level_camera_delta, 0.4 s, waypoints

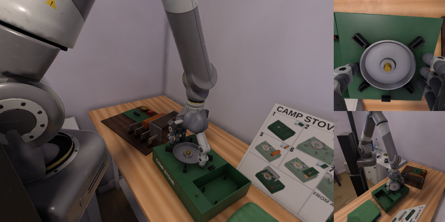R 105 404 483, 0 100 1, -51 -1 86, 129, tips 0 -78 176, 30 74 178, 0 75 178, -30 74 178. Base. Camera 508, 2 46 89, 100 -5 0

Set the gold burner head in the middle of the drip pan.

R475472558501500500477t500512500i500488500m500488500r500488500 B501500500
